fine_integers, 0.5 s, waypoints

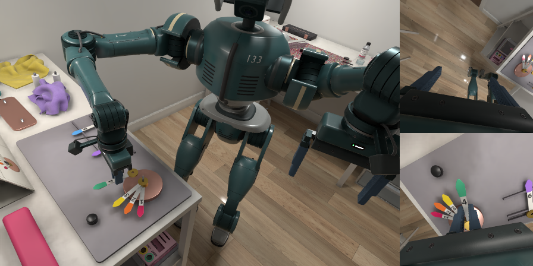R 480 -156 75, 0 0 -100, -49 -87 0, 11. L 454 305 322, 0 0 -100, 0 -100 0, 110. Base. Camera 840 193 664, -72 -26 -65, -43 90 12
48010,-15598,7540,-30354,8015,-27,1125,45382,30535,32195,31410,18,-20,11000,0,0,0

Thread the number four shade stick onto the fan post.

46871,-13011,7016,-30360,7993,-26,25,45380,30542,32199,31410,18,-18,11000,1,3,0
